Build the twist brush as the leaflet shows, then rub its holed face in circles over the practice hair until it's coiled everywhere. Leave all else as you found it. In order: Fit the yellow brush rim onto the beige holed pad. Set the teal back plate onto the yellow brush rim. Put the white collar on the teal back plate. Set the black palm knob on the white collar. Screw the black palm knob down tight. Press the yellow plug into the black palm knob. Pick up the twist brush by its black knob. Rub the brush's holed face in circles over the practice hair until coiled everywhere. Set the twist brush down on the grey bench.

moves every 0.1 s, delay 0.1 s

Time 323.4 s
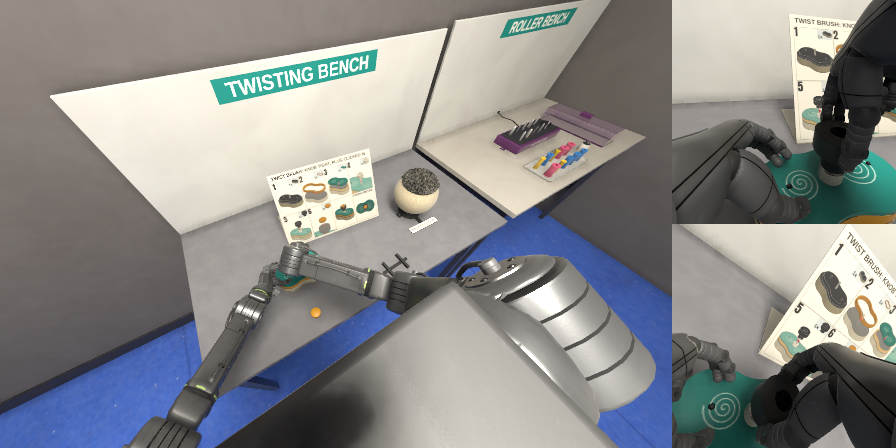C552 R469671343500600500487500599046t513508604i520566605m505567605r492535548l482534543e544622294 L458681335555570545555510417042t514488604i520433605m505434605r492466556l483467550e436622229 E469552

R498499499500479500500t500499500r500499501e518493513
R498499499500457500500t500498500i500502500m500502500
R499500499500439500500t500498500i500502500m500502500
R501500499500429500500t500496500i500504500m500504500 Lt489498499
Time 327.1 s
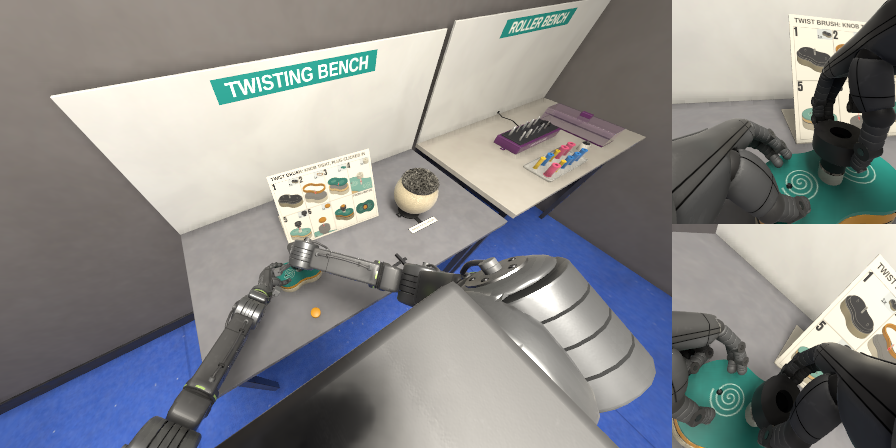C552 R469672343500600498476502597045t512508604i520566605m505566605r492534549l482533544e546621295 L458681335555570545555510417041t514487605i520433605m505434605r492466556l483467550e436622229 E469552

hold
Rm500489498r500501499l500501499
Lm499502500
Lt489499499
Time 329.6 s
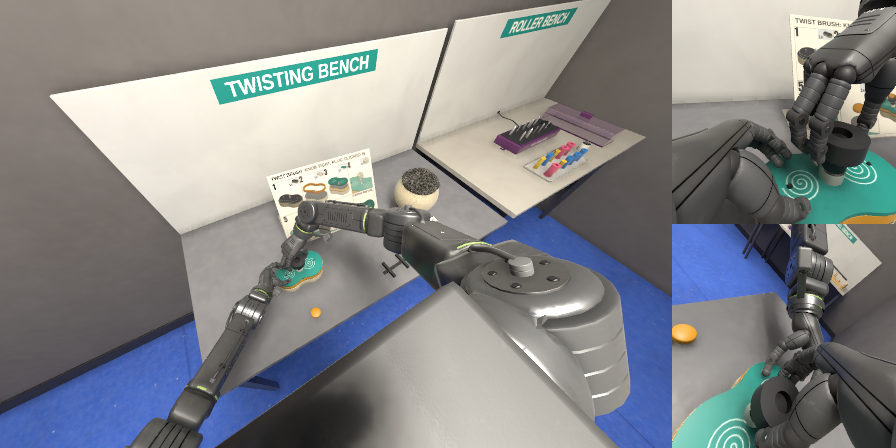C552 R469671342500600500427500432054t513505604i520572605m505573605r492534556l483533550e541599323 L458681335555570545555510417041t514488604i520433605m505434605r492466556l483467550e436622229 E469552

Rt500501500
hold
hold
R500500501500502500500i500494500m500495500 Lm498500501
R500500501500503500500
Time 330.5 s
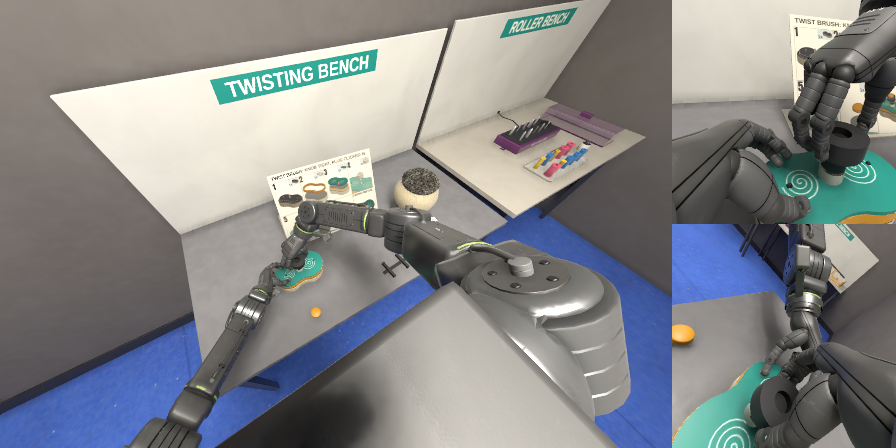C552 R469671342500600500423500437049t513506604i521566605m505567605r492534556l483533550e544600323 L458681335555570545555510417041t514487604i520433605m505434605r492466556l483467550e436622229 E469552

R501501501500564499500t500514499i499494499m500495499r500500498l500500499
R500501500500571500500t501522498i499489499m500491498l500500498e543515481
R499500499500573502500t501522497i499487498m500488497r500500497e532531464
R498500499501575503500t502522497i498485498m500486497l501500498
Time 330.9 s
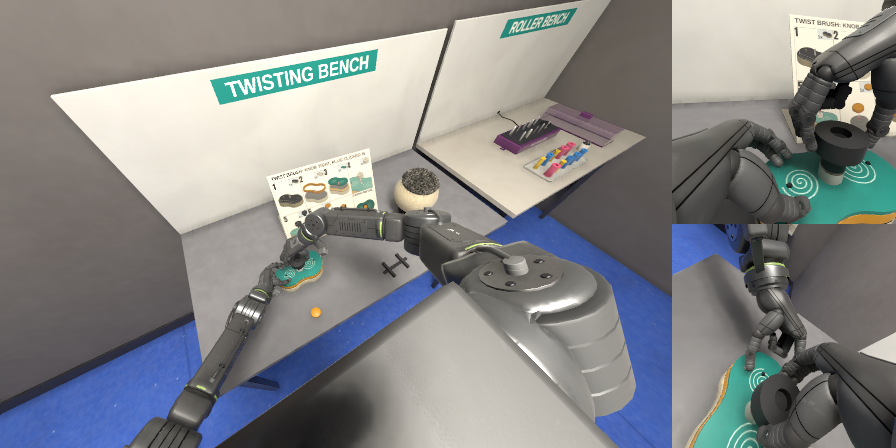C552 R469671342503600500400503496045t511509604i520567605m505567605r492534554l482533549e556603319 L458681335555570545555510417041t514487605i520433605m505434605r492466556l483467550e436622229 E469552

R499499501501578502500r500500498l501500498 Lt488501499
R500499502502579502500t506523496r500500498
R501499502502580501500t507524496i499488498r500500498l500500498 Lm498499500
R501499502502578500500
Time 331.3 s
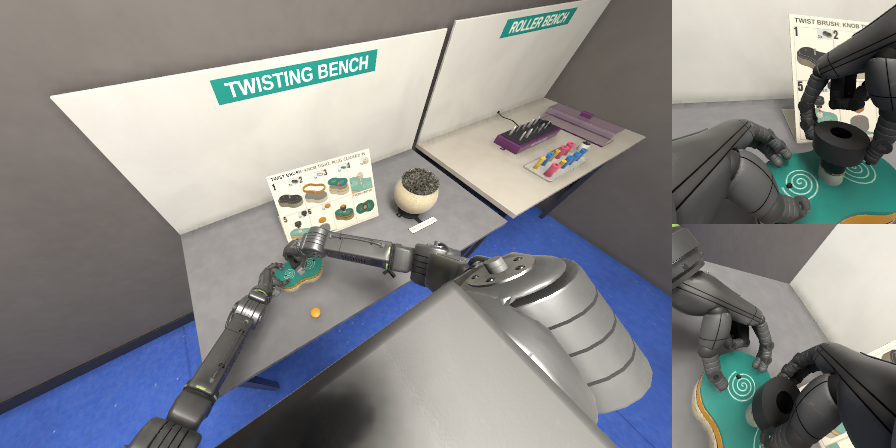C552 R469672342500600498435501576045t510508604i520566605m505566605r492534551l483533546e554618301 L458681335555570545555510417041t514487604i520433605m505434605r492466556l483467550e436622229 E469552

R501499501502559500500t506524496r500500498l500500498
R500499500502536500500
Rr499500498 Lm498500501
Lt488502499
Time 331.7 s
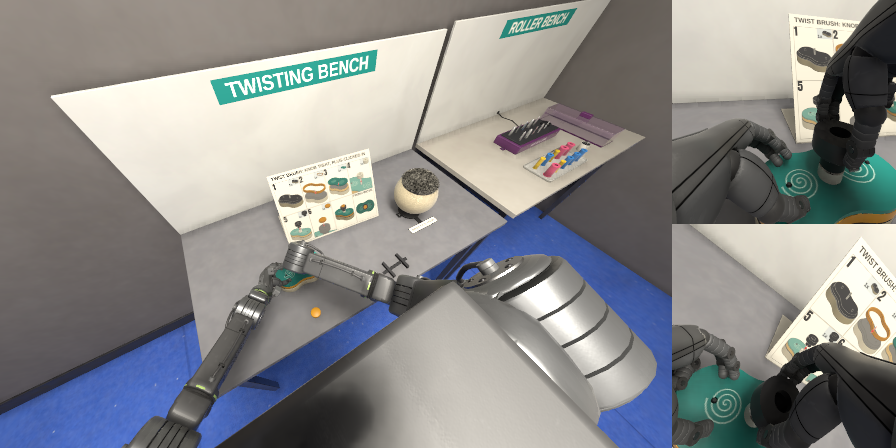C552 R469671343500600500479500598045t512508604i521566605m505566605r492534550l483533544e545623291 L459681335555570545555510417041t514487604i520433605m505433605r492466556l483467550e436622230 E469552

hold
Ri498487498r500501499l500501499
Rt503520497i498490498m500490497
R499500499500499500500t501507499i499496499m500496499 Lt488502499m499500501
R499500498500495500500t500499500i501500500m500501500r500499501l500499501
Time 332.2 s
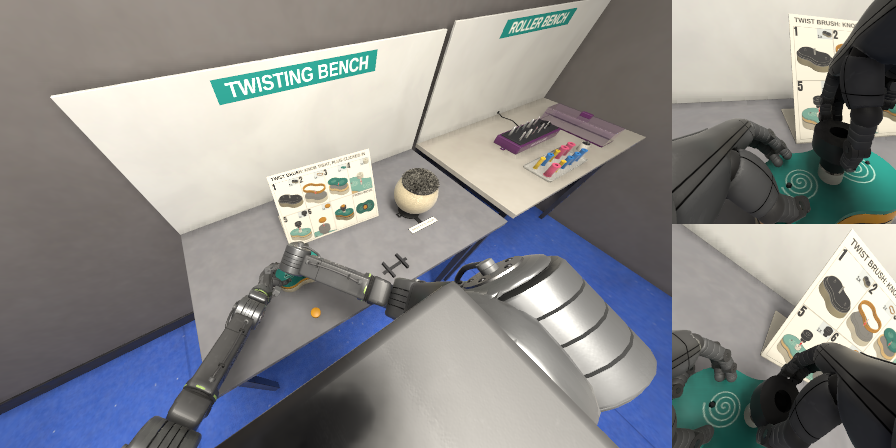C552 R469671343500600500482500598045t512508604i520566605m505566606r492534548l482534543e544623291 L458681335555570545555510417041t514487604i520433605m505433605r492466556l483467550e436622229 E469552

R498500498500477500500t500499500i501501500m500501500l500499501e520494515
R498500498500455500500t500498500i500501500m500502500
R499500498500438500500t500498500i500502500m500501500 Lt488503499
R500500498499429500500t500496500i500505500m500504500
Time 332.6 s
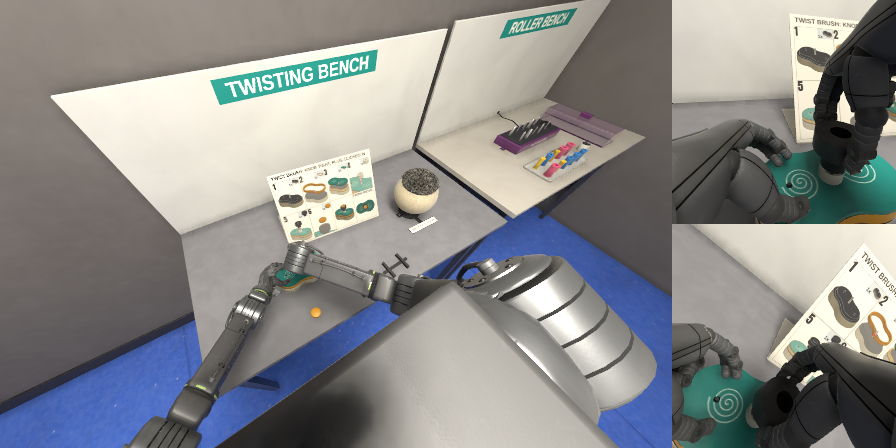C552 R469671342500600500456500590050t512506604i521568605m505569606r492533549l482533544e552620298 L458681335555570545555510417041t514487604i520433605m505433605r492466556l483467550e436622230 E469552

R501500498499426501500t500498500i500505500m500505499r500500503l500500502
R502500500499425501500t501500500i499503500m500504499l501500503
R503499502499425501500m500501500l501499503
R503499504499426501500t500502500r500500502l500501503 Lm498500502
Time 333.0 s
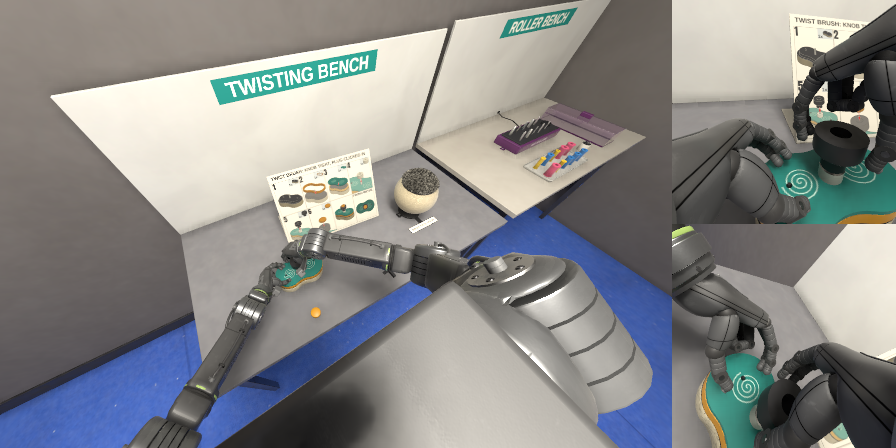C552 R468672341502600500405502531056t512504604i520573605m505574605r492533552l482532547e558607314 L458681335555570545555510417041t514487604i520433605m505433605r492466556l483467550e436622229 E469552

R502498505499426502500r500500502l500500503
R500496503499428503500
R498495500498444504500r500500502
R497496499498466503500
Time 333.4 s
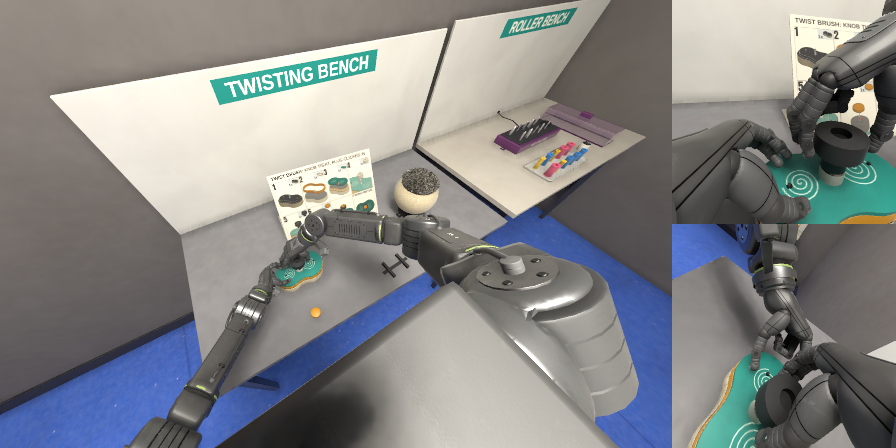C552 R470672342502600501411502455055t512506604i520573605m505573606r492533554l482532550e547601321 L458681335555570545555510417041t514488604i520433605m505434605r492466556l483467550e436622229 E469552

Rr500501501 Lm498499501
hold
hold
hold
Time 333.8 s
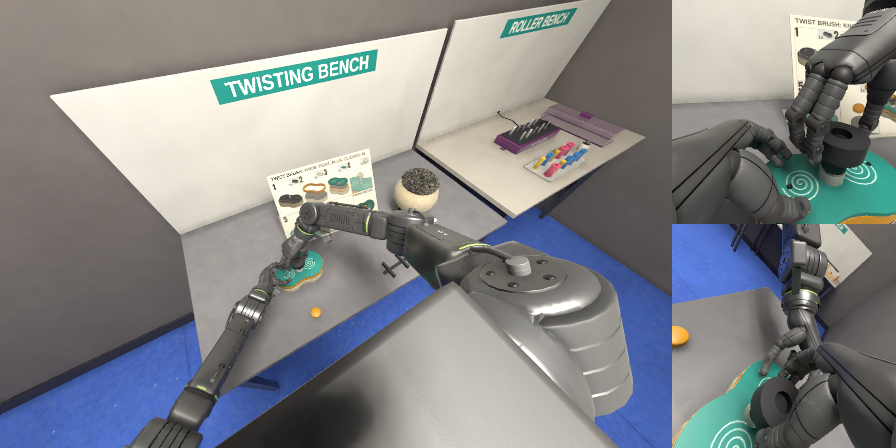C552 R469671342500600500422500438055t513505604i520573605m505573606r492534555l482532550e543600322 L458681335555570545555510417041t514488604i520433605m505434605r492466556l483467550e436622229 E469552

R500500500500501500500i500498500m500498500 Lt489502499m498499501
R500500501500503500500i500495500m500495500
R500500501500504500500i500495500 Lm498498501
R500500501500509500500i500495500m500495500
R500501501500527499500i500495500m500495500
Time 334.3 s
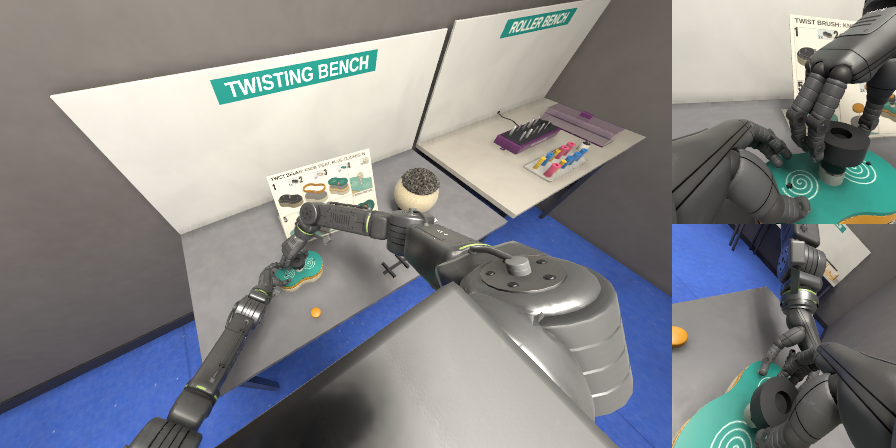C552 R469671342499600500420499440051t513505604i520568605m505569606r492534555l482532550e544601322 L458681335555570545555510417041t514488604i520433605m505434605r492466556l483467550e436622229 E469552

R501501501501548499500i500495500m500495500
R501501501500565499500i500499500m500499500
R501500500500573500500t501510500i499496500m500496499e539519477
R499500500500576502500t501519499i499491499m500491498r500500497l500500498
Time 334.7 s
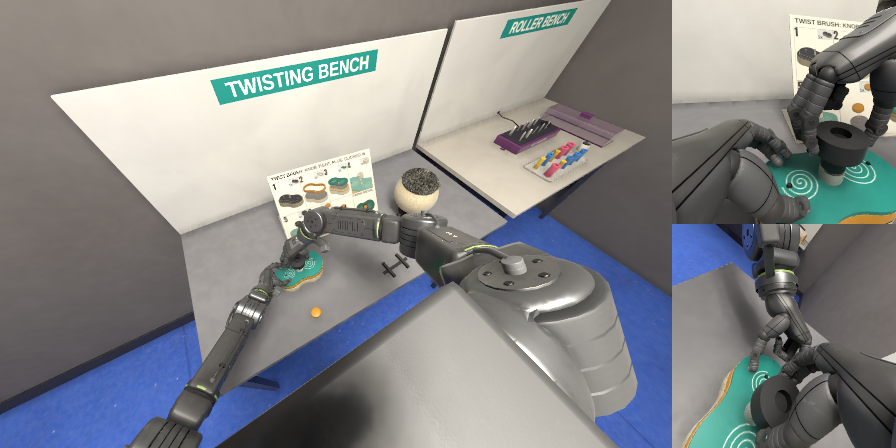C552 R469672342503600500401503485049t512506604i521567605m505568606r492534555l482532550e555603319 L459681335555570545555510417041t514487604i520433605m505434605r492466556l483467550e437622230 E469552

R499499501501577502500t502524497i498487498m500487497l501500498
R499499502502578502500 Lm499498501
R500499503502579501500t504523496i499487498m500485496r500500498l501501498
R501499503503580501500m500486496r500500498
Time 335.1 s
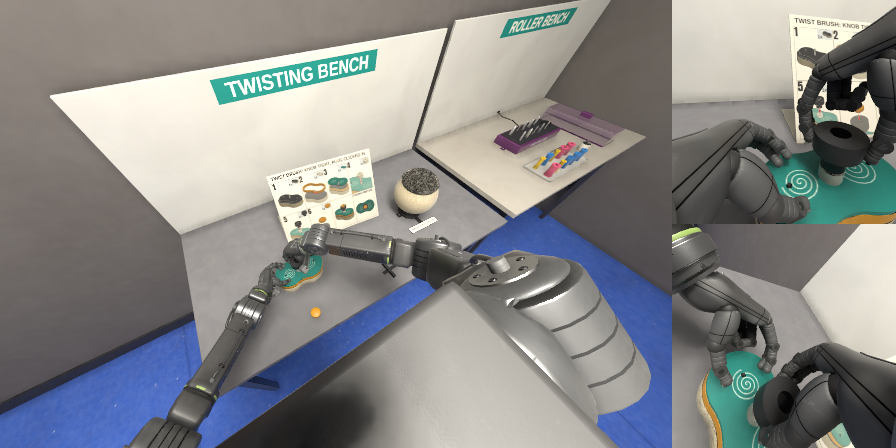C552 R469671342501600498421502561045t511509605i520566605m505567606r492534553l483532548e556616304 L458681335555570545555510417041t514487604i520433605m505434605r492466556l483467550e436622229 E469552

R502499502502577500500r500500498l500500498
R502499501502557500500t503524496r500500498l500500498
Lm498499501
Rr500500498l500500498
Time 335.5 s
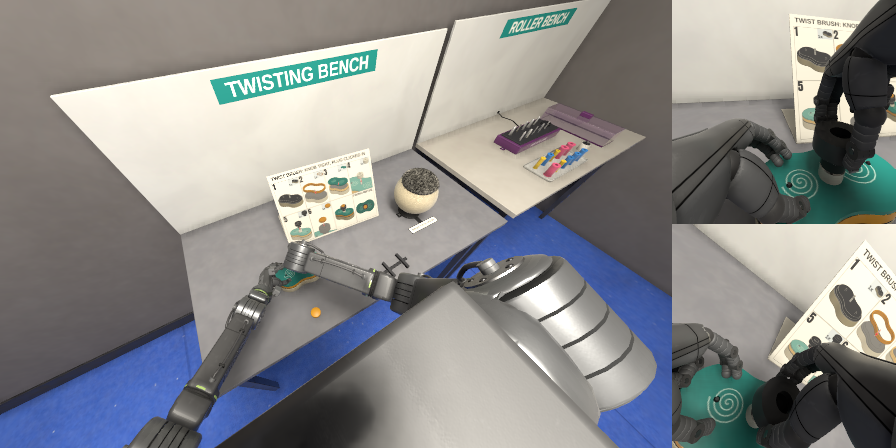C552 R469671343499600499483501598045t512508605i521565605m505567606r492534550l483533545e544623291 L459681335555570545555510417041t514487604i520433605m506433605r492466556l483467550e437622229 E469552

R501499500501505499500 Lt489503500
hold
Rr500501499l500501499
hold
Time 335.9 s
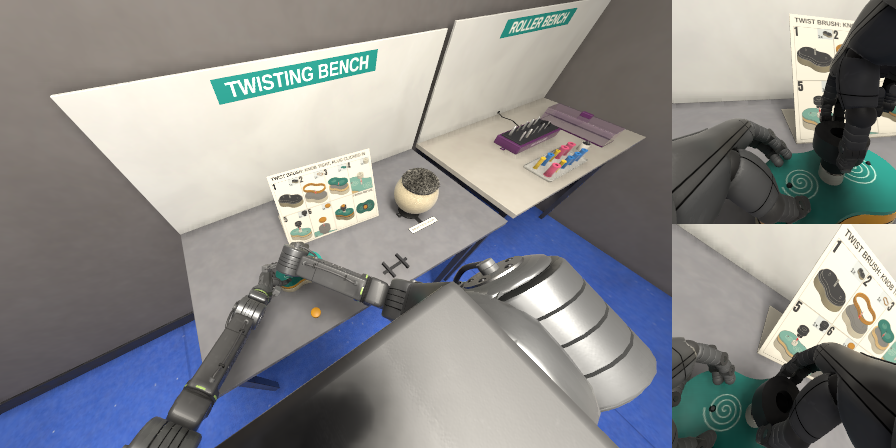C552 R469671343500600500490500600045t513508605i521565605m505567606r492534549l482533544e542623290 L458681335555570545555510417041t514487605i520433605m506434605r492466556l483467550e436622229 E469552

hold
R500499500500499500500t502518498i498491499m500490498 Lt488504499
R500499499500494500500t500506500i499497500m500497500
R500499499500474500500t500499500i500501500m500501500e524494514
R500500499500453500500t500499500
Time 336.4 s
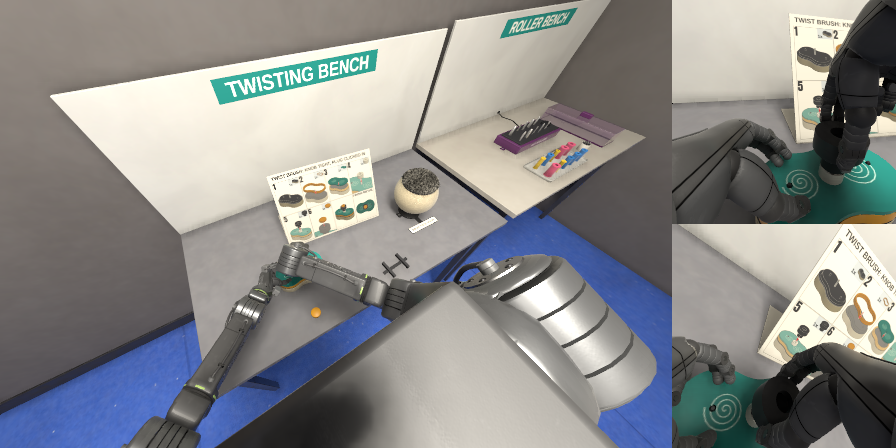C552 R469671343500600500487501599047t513508605i521567606m505568606r492535548l482534543e544623291 L458681335555570545555510417041t514487605i520433605m505434605r492466556l483467550e436622229 E469552

R500500499500436501500t500498500i500501500m500501500
R500500499500428501500t500498500i500502500m500502500
R501500499499425501500t500496500i500504500m500504500 Lt489505498
R501500499499424501500
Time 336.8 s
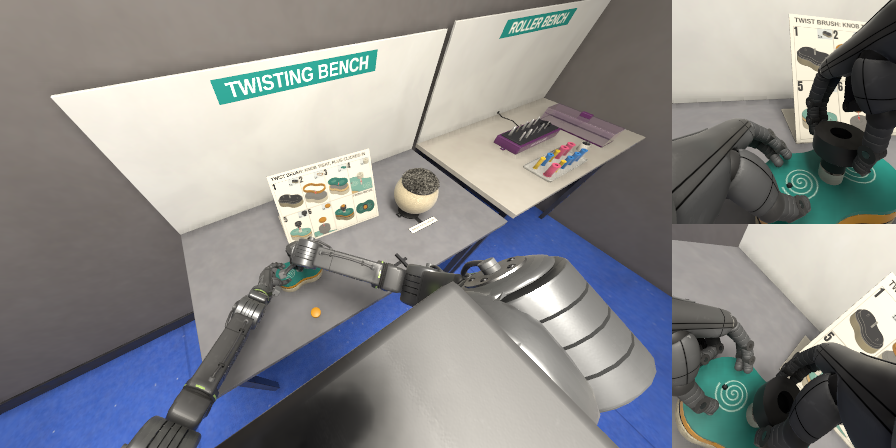C552 R468672342501600500429501571051t513506605i521568606m505570606r492535548l482534543e556615304 L458681335555570545555510417041t514487605i520433605m505433605r492466556l483467550e436622230 E469552

R503500501499425501500t499500500i500504500r500500503l500499502
R503499503499426501500t500502500i499502500r500499503l500499504 Lt489505499
R502498504499426502500
R500496503499425503500r500499504
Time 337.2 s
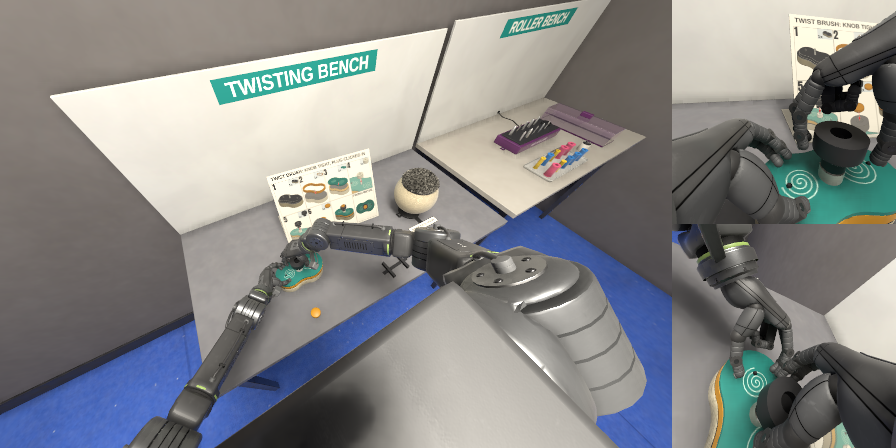C552 R470673342503600501401503487055t513505605i520572606m505573606r492534551l482533547e554603319 L458681335555570545555510417042t514488604i520433605m505434605r492466556l483467550e436622229 E469552

R498496500498424503500t500501500l500500501
R498496499498427503500r499501503l500500501
R498496498498446502500r499500502l500500503 Lt489504500
R498497498498468501500l500500501 Lm497498502
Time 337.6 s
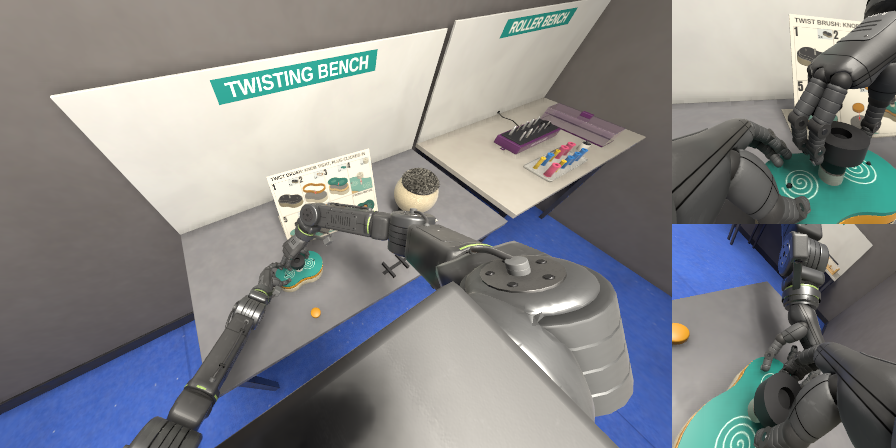C552 R470672342500600501432501427054t513506605i520572606m505573606r492534554l482533548e536599322 L458681335555570545555510417042t514488604i520433605m505434605r492466556l483467550e436622229 E469552

Rr500500501l500500501
R500499499l501500501
Lt489504499
hold
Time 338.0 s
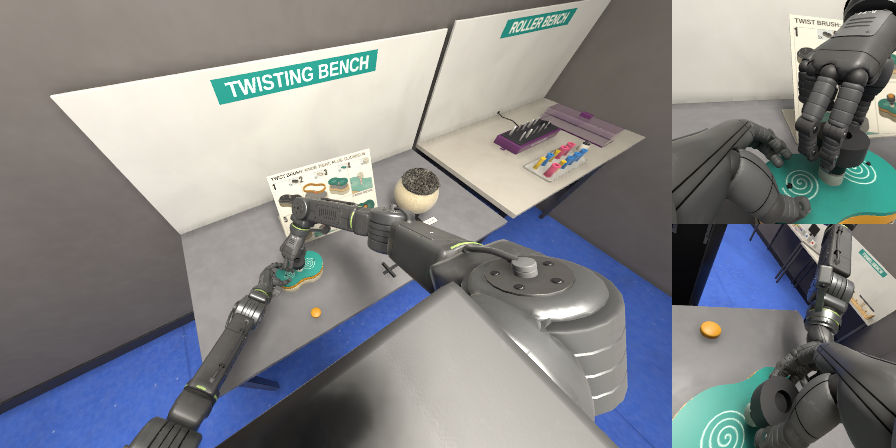C552 R469671342500600500447500415054t513506605i520573606m505573606r492534555l482533550e532598322 L458681335555570545555510417041t514488605i520433605m505434605r492466556l483467550e436622229 E469552

Rt500502500i500499500m500497500 Lt489504499m498497501
R500500500500502500500t500504500i500497500m500495500
R500500500500503500500
R500500500500504500500t500499500i500496500m500494500
R499500500500508500500t500499500i500496500m500494500
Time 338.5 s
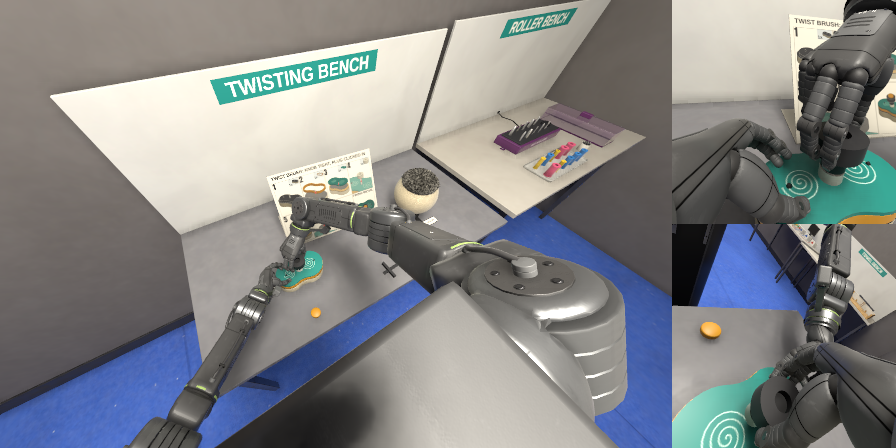C552 R469671342500600500445500416050t513507605i520570606m505568606r492534555l483533550e533598322 L458681335555570545555510417041t514487604i520433605m505434605r492466556l483467550e436622229 E469552

R499501501500527500500i500496500m500499499
R500501501500548499500i500495500e550508498
R500501501500565499500i500498500
R501500501500574500500t501508500i499496499m500494499r500500499l500500499 Lm498497501
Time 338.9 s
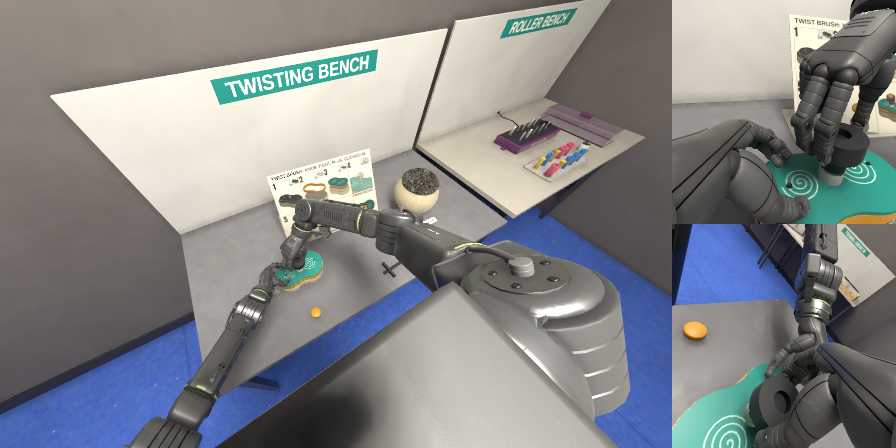C552 R469672342501600501423501437049t512505605i520567606m505567605r492534555l483533550e545601322 L459681335555570545555510417041t514487604i520433605m505434605r492466556l483467550e437622229 E469552

R500500500500576501500t501517499i499491499m500489498r500500497l500500498e551513483
R499499500500575502500t501523497i498488498m500485497
R498499500501575503500i498487498l501500498e522536459
R498498501502576503500r500500498l501500498
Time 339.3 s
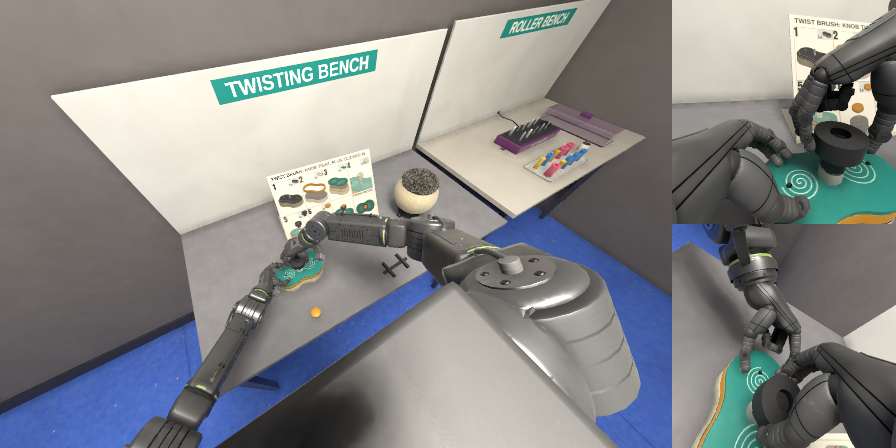C552 R469672342503600499401503511045t511509605i520566605m505567605r492534553l482533548e558606316 L459681335555570545555510417041t514487604i520433605m505433605r492466556l483467550e436622229 E469552

R499498502502578502500t504521497r500500498
R500498503502580501500i499489498r500500498l500500498
R500498503502580501500r500500498l500500498
R501498501502577500500e446524456 Lm499498501
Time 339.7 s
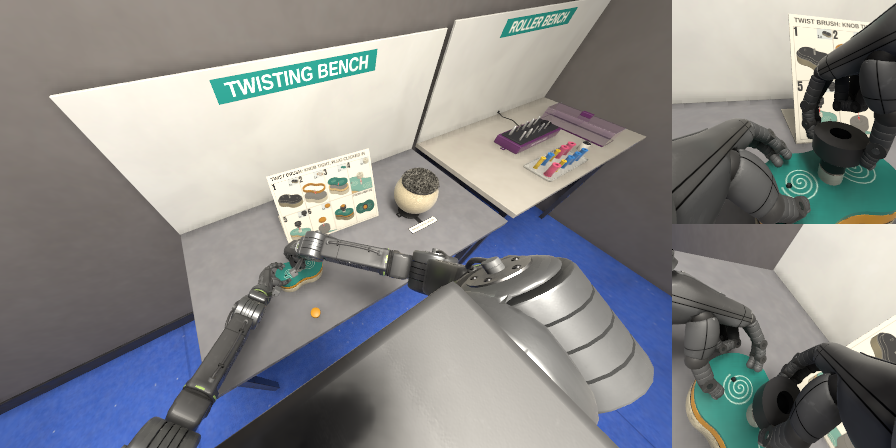C552 R469672342501600498440502580045t511508605i520565605m505566605r492534551l483533546e551620298 L458681335555570545555510417041t514487604i520433605m505433605r492466556l483467550e436622229 E469552

R501498500502558500500m500488497r500500498l500500498
R500498499502536499500
hold
Ri498490498r500501499l500501499
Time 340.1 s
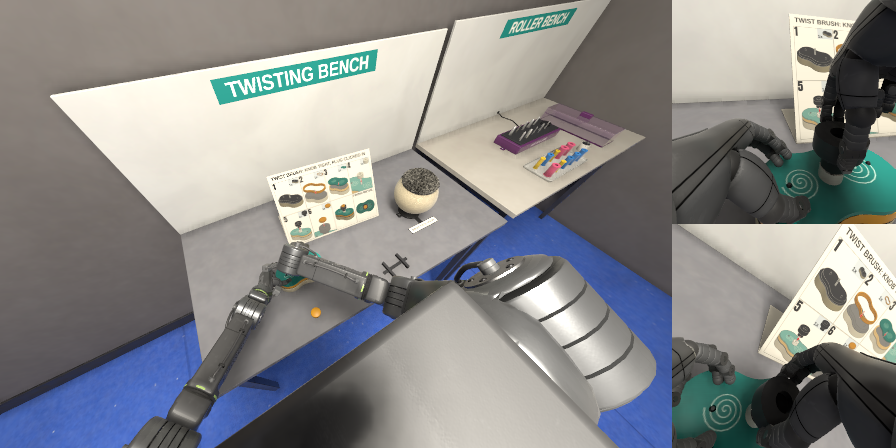C552 R469672343500600499496501600045t512508605i521565605m505566606r492533549l482533544e541623291 L459681335555570545555510417041t514487604i520433605m506434605r492466556l483467550e436622229 E469552

hold
hold
R500499499500498500500t503518498i499492499m500490497r500501499 Lm498497501
R500499498500493500500t501507500i500497500m500496499r500500499
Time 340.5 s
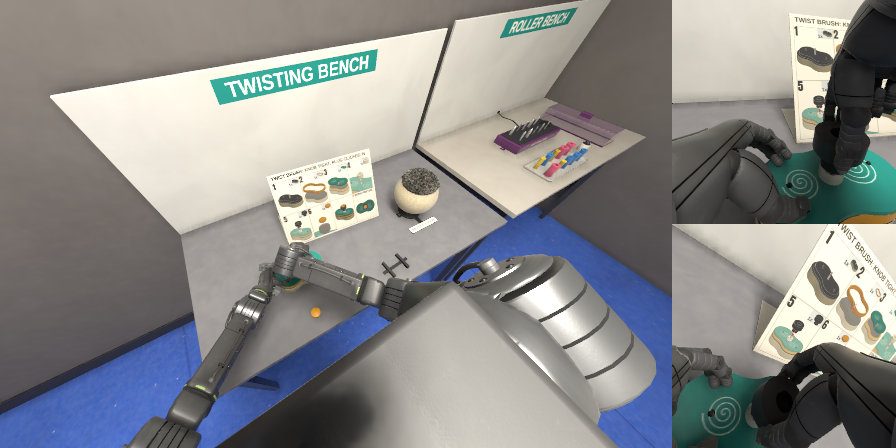C552 R469672343500600500498500600045t512508605i520566605m505566606r492534548l482534543e540623290 L458681335555570545555510417041t514487604i520433605m506434605r492466556l483467550e436622229 E469552

R500499498500476500500t500499500i500501500m500501500r500499500e523496513
R499499498500457500500i500501500r500499501
R499499499500442501500t500498500i500501500m500501500
R500500499500434501500t500497500i500501500m500501500
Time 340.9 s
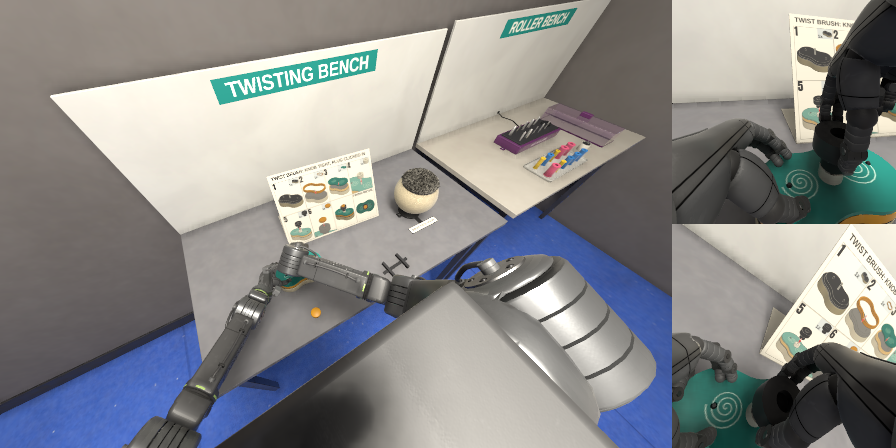C552 R469672343501600500472501596049t512507605i520568605m504569606r492534548l482534543e549621296 L458681335555570545555510417041t514487604i520433605m506433605r492466556l483467550e436622229 E469552

R500500499500431501500t500496500i500503500m500503500e539465548 Lm498498502
R501500499500431501500
R502500500499431501500t500499500i500503500m500503500l500499501 Lt489505500
R503500501499432501500t500502500i500503500r500500502l500500503
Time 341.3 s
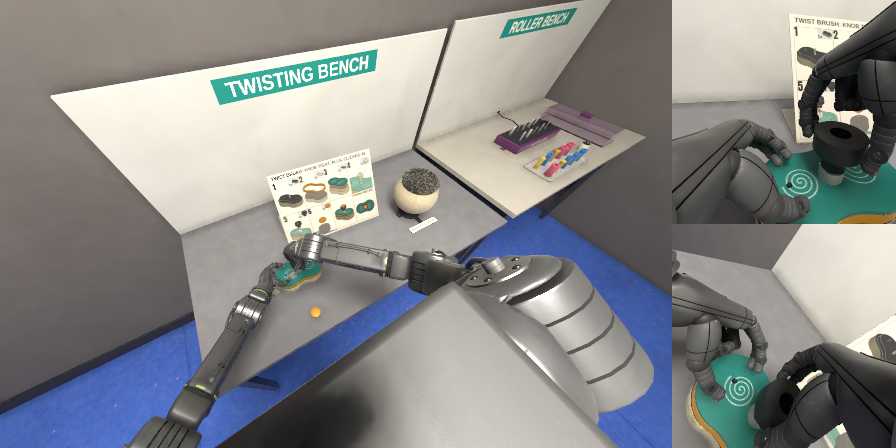C552 R468672341501600500414501551055t512503605i520570605m504572606r492534549l482534543e558610311 L458681335555570545555510417041t514487604i520433605m505434605r492466556l483467550e436622229 E469552

R503499503499432501500i500502500m501501500r500501504l500499502 Lt489505499
R502498504499432501500m501500499r500500504l500500504
R500497504499431502500r500499503 Lm497498501
R498496502498434503500r500499503l500500503
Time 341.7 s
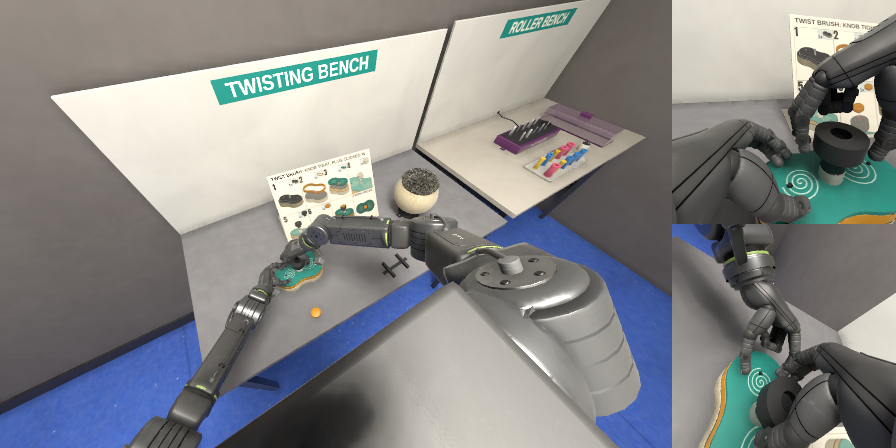C552 R470673342503600501402503481055t512505605i520573606m505572605r492534552l482533547e552600322 L458681335555570545555510417041t514488605i520433605m505434606r492466556l483467550e436622229 E469552

R497496500498451503500l501499502 Lt489505499m497497501
R498497499498471502500r500501502l501500502
hold
hold
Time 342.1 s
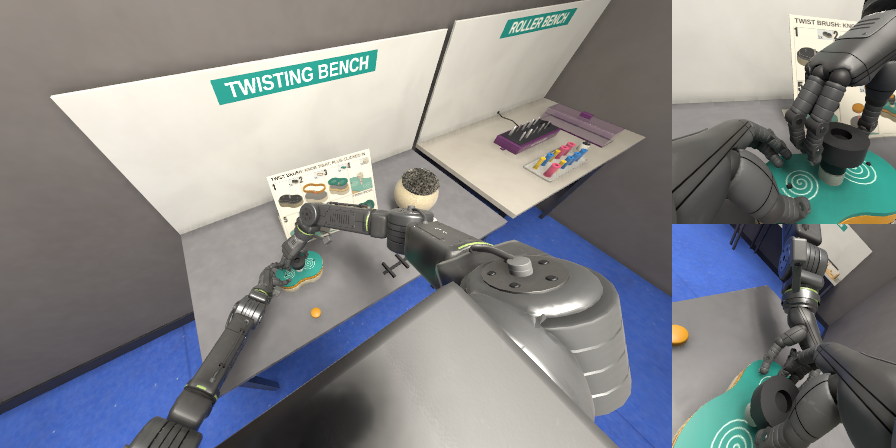C552 R469672342500600500424500435055t512505605i520573605m505572605r492533555l482533550e542599323 L459681335555570545555510417041t514488604i520433605m505434605r492466556l483467550e437622229 E469552

hold
Rt500501500 Lm498497501
Rt500502500i500498500m500497500
R500500501500502500500t500499500i500495500m500495500
R500500501501503500500 Lm498497501
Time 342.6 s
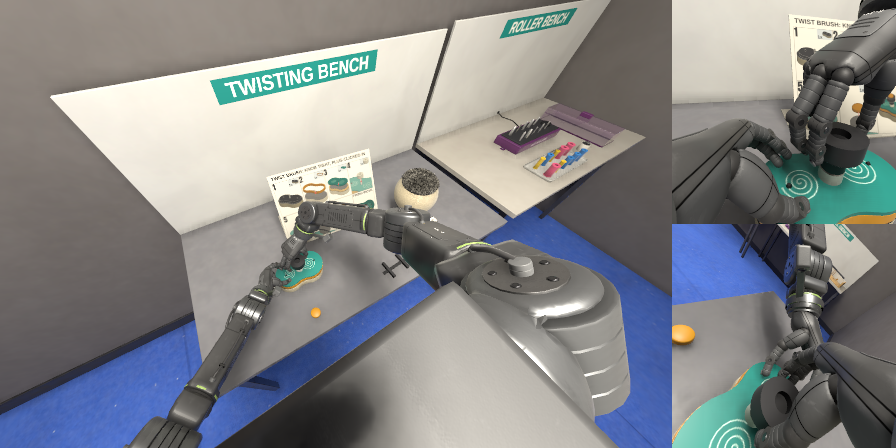C552 R469672342500600499425499434053t512505605i520572605m505571605r492534555l483533550e541599323 L458681335555570545555510417041t514488604i520433605m505434605r492466556l483467550e436622229 E469552

R500500501501504500500i500495500m500495500
R500500501500508500500i500495500m500495500
R500501501500527499500t500499500i500495500m500500501
R500501502500548499500t500501500i499499500m500499500
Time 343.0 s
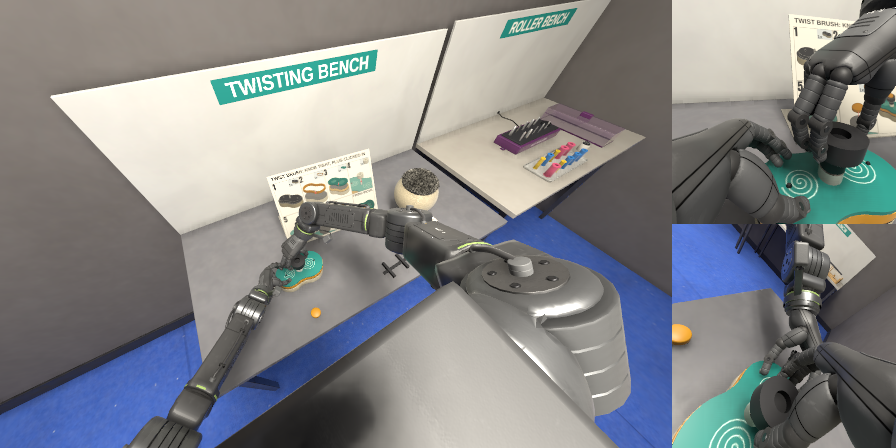C552 R469672342500600500421500439050t512504605i521566606m505567605r492534555l483533550e544600323 L458681335555570545555510417041t514487604i520433605m505433605r492466556l483467550e436622229 E469552

R501501501500565499500t501509500i499496499m500496499r500500499l500500499e548509489
R500500500500573501500t501518499i498492499m500491498r500500497l500500498e543523474
R499499499501576502500t501522497i498488498m499488497
R499499500501577502500i498488498l500500498
